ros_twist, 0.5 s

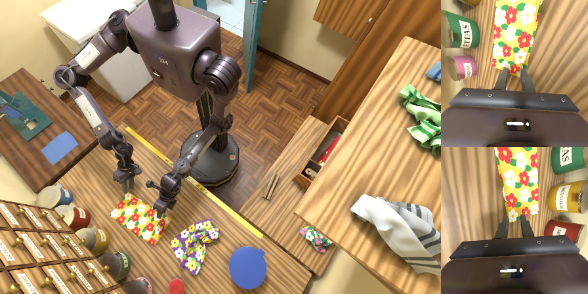R 556 -20 898, 59 21 -78, 80 0 60, 25. L 550 194 908, 59 -5 -81, -80 -15 -58, 27. Base. Camera 475 512 1879, -32 -26 -91, -56 83 -4

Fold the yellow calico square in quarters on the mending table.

right_twist: {linear: {x: -0.018, y: -0.067, z: 0.047}, angular: {x: -0.03, y: 0.02, z: -0.01}}
right_gripper: {position: 0.031}
left_twist: {linear: {x: 0.036, y: -0.086, z: 0.043}, angular: {x: -0.30, y: 0.07, z: 0.55}}
left_gripper: {position: 0.034}
cmd_vel: {linear: {x: 0.000, y: 0.000}, angular: {z: 0.000}}
